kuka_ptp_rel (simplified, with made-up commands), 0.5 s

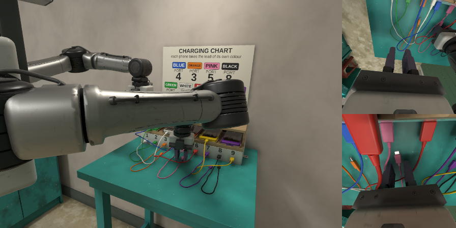R joints 92 26 -111 87 90 -66 35, 584 -121 22, 8 3 -100, 43 -90 0, 24. L joints 107 22 -100 98 105 -84 90, 507 46 205, 0 0 -100, 28 -96 0, 20. Torso joints 249. Base. Camera 16 -554 383, 73 64 -24, 66 -75 3

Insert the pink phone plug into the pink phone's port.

R: PTP_REL {A1 -0.79, A2 -0.19, A3 -0.09, A4 -0.88, A5 -0.41, A6 0.46, A7 0.05}
R: GRIP(18.9)
